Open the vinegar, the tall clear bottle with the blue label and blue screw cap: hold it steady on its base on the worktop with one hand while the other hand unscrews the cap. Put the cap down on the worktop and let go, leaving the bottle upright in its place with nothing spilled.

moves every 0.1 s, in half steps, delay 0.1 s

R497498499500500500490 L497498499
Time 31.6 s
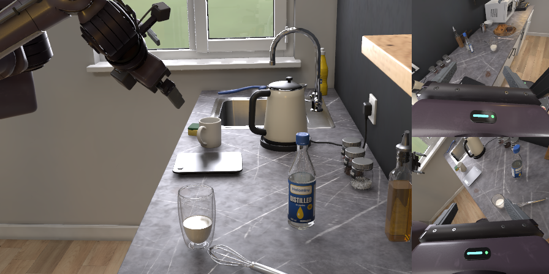C519 R474557487522561576573541446110e389543431 L446562638549538421413527459110e333527664

R504496505499502498500
R515492515499508498500e503492497
R536490532496516495500e515494494
R559492555490526493500e542510492
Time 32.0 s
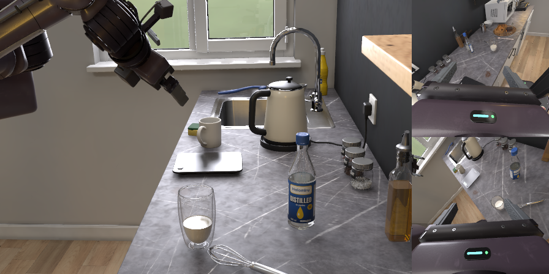C519 R477556490525562574571540442106e389542430 L446562637549538421413527459110e333527664

R572502569490530491500e562518492
R572516573491532491500 L498500501
R565530572493534490500
R557544569493534490500
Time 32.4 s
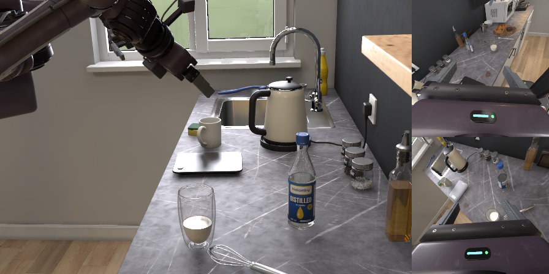C519 R493559505544565562558531425100e401544429 L446562638549538421413527459110e333527664

R551554565491532491500
R545562563490532491500e592478505
R544568559489534490500
R542574556491534489500
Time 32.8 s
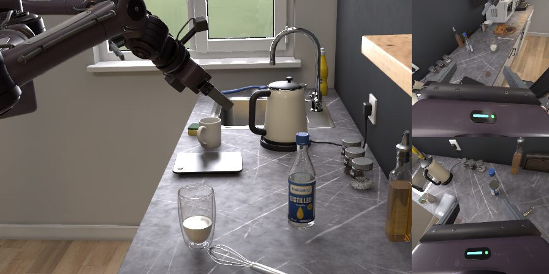C519 R505572519561566544540523411100e416540429 L446562637549538422413527459110e333527664

R536578552491532491500
R534580546490532491500
R532584543490532491500
R533586540490534491500
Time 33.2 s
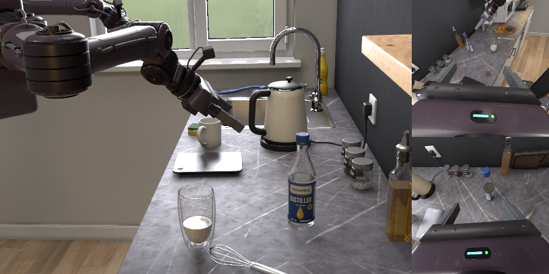C519 R514589530573564523518514403100e443535438 L446562638549538422413527459110e333527664

R531588536490534491500
R532588532489532490500
R531590526489532490500e587540647
R533590520490532491500e563550647
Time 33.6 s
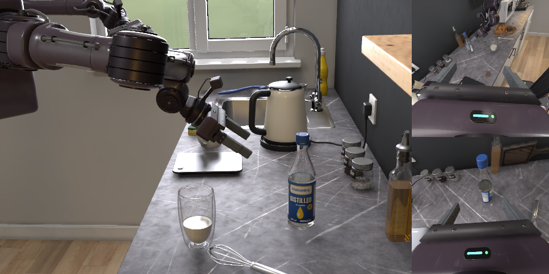C519 R522609538580560499494506400100e469539462 L446562638549538422413527459110e333527664

R532584512490530491500e541558626
R528576503492526492500e518554599
R523556497493520494500
R515534494494514496500
